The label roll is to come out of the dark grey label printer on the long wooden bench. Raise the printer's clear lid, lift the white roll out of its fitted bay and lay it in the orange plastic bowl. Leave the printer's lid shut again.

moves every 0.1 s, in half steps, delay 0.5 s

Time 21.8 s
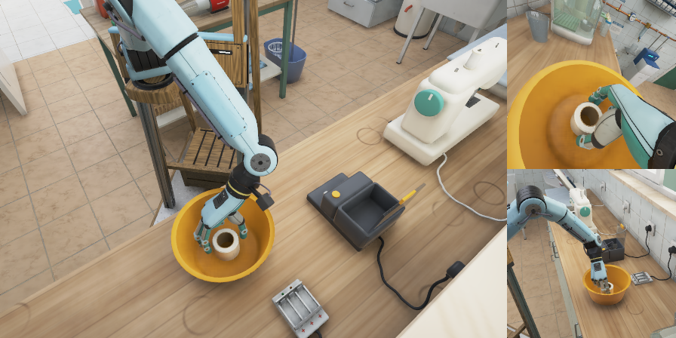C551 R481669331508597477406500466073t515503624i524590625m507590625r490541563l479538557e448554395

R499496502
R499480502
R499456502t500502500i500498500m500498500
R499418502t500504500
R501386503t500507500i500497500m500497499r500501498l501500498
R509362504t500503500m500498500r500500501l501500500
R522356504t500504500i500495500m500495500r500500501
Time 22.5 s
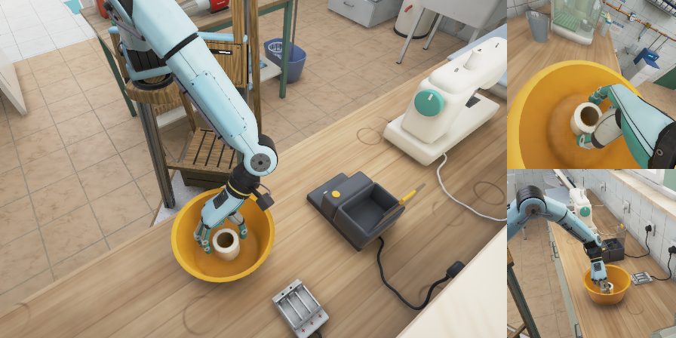C551 R481669331508597477406500466072t515503624i524590625m507590625r490540566l478539560e447553395

R552366507497492496500t500505500i500495500m500495500r500500501
R584386509494484495500i500495500m500495500
R612416511488478492500t500504500i500495500m500495500
R632438512486474491500t500504500i500495500m500494500
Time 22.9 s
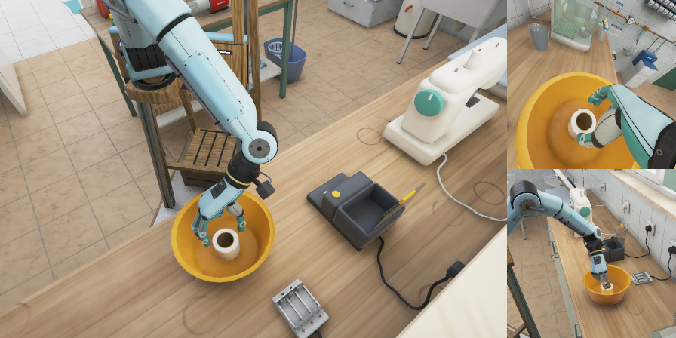C551 R482654331508597477406500466064t515509624i524587625m507588625r490540565l479539559e444546401

R641456511486474491500t500504500i500495500e553510514
R646462514486472491500t500505500i500494500m500494500
R648464515485472490500i500495500m500495500
R648464515485472489500t500505500i500494500m500494500
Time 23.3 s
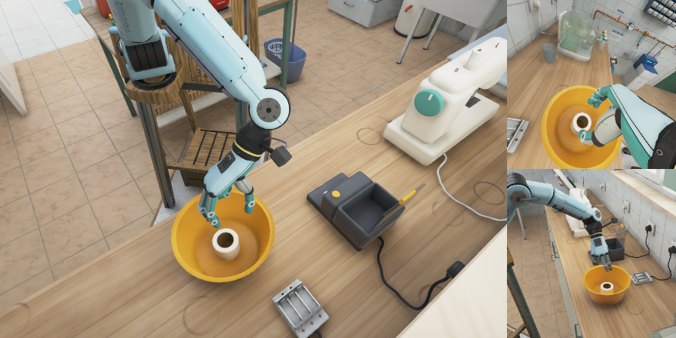C551 R493635332512596475408501460054t515513624i524582625m507582625r490540566l479539559e443541408

R649466513485472489500t500507500i500495500m500495500
R649468513485474489500t500509500i500494500m500494500
R649468513485472489500t500510500i500495500m500495500
R649472513485474489500t500504500i500495500m500495500
